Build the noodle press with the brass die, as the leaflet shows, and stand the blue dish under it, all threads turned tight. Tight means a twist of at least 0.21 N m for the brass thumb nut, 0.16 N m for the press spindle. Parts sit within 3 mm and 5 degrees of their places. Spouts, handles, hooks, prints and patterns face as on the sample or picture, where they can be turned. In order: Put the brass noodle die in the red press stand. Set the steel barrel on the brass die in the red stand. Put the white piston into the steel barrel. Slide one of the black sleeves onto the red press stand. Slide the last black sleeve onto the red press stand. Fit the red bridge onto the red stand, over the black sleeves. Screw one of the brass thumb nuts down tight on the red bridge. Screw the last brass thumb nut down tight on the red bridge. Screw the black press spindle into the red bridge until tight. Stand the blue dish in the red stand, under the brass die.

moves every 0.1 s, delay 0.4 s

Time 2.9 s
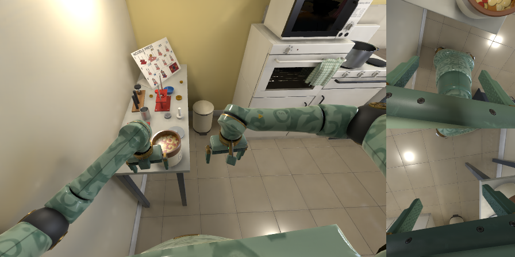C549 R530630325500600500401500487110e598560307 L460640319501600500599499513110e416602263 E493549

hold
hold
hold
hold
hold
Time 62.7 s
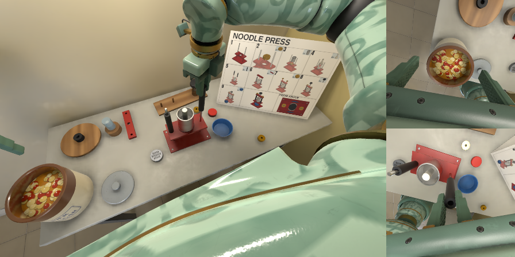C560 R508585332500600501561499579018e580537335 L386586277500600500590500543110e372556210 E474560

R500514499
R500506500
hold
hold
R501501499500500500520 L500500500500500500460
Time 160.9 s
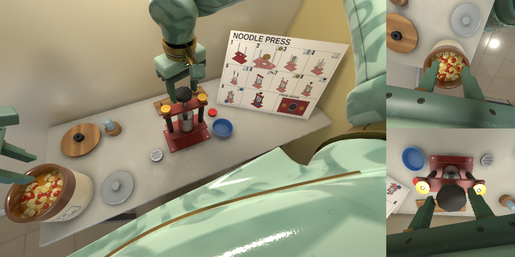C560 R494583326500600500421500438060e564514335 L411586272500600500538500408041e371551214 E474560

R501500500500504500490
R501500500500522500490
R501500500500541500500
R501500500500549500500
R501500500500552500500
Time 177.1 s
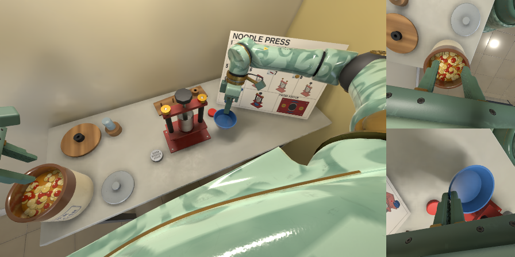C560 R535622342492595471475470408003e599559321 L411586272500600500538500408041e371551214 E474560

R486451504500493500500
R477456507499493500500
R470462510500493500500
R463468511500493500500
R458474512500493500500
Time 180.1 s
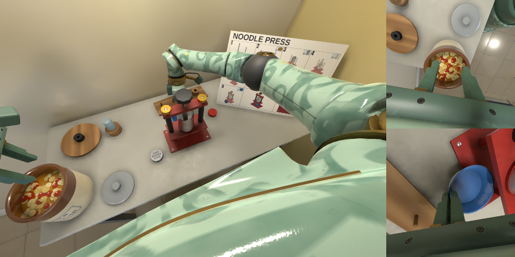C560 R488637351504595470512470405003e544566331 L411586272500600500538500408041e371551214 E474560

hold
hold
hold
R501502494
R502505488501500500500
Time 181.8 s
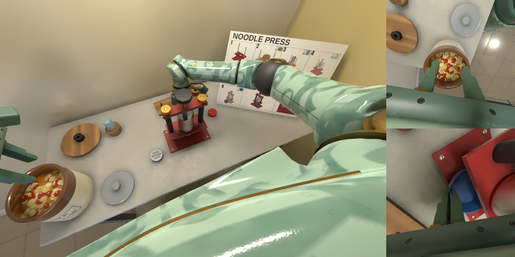C560 R492640343504595470512470405003e553570330 L411586272500600500538500408041e371551214 E474560

R499489505
R499491510
R499495513500496501500
R499497509499479507500
R500499503498461512500
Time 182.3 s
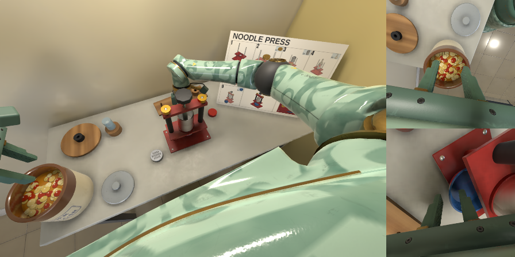C560 R492639344504596471512470405030e554570330 L411586272500600500538500408041e371551214 E474560

R500499500498453515500
R500500499499451516500e501497502
R501500500499451515500
R501499500498451515500
R500499500498452515500
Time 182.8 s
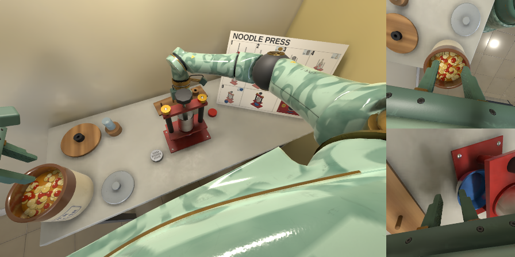C560 R491636348504595470544471415030e551566332 L411586272500600500538500408041e371551214 E474560

R500501499498454515500
R500506497495472509500
R500511495493491502500
R500510492493499499500
R502506489494500499500
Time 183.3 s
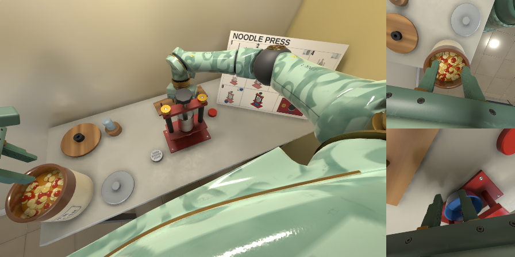C560 R491636348504595471597489480030e551563333 L411586272500600500538500408041e371551214 E474560

R502503486496500500500
R502501486
R502500487
R502499489
R501499492
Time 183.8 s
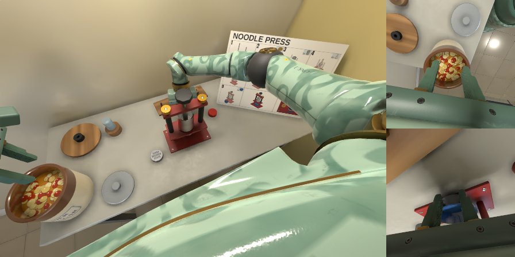C560 R492641345506592461599500514030e547565332 L411586272500600500538500408041e371551214 E474560

R501499496
hold
hold
R499491507500500500540
R498480515
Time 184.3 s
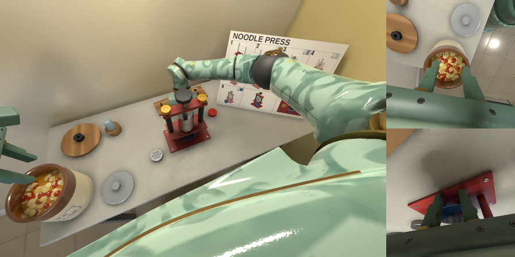C560 R492641339505592460599500514030e551566332 L411586272500600500538500408041e371551214 E474560

R498467516
R498458514
R499461511
R499470507
R500485503
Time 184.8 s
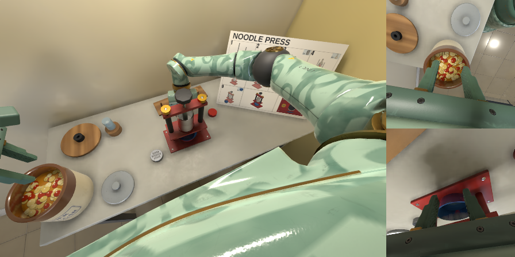C560 R492638341505592460599500514044e551564333 L411586272500600500538500408041e371551214 E474560

R500495501
hold
hold
hold
hold
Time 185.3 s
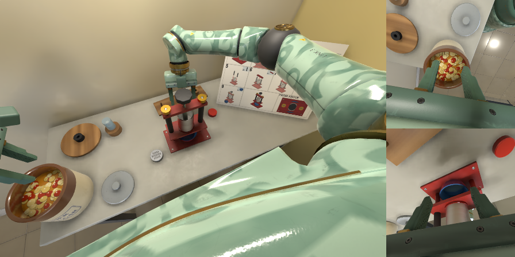C560 R491620347505592460599501514070e551554336 L411586272500600500538500408041e371551214 E474560

hold
hold
hold
hold
hold
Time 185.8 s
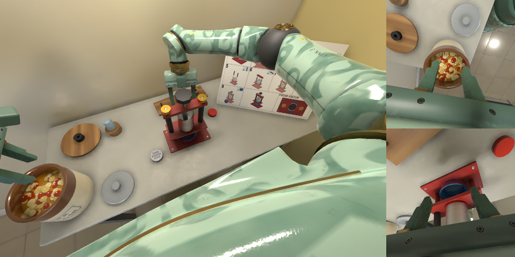C560 R491620347505592460599500514070e551554336 L411586272500600500538500408041e371551214 E474560

hold
hold
hold
hold
hold
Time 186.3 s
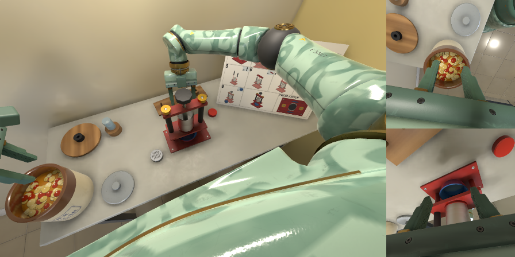C560 R491620347505592460599500514070e551554336 L411586272500600500538500408041e371551214 E474560

done
